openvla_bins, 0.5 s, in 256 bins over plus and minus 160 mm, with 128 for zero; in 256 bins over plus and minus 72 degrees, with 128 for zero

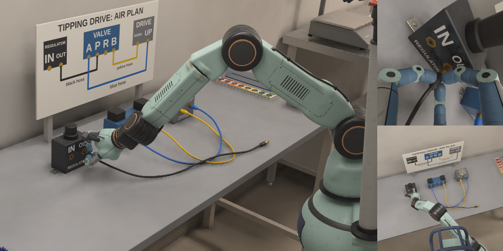R -294 86 1865, -66 31 68, 34 -68 64, 11, tips 0 -14 131, 10 6 132, -13 7 132. Base. Camera 1769, 9 -91 -41

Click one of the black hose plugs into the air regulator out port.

125 127 129 128 128 128 1 127 130 126 127 127 127 131 126 124 128 128 128
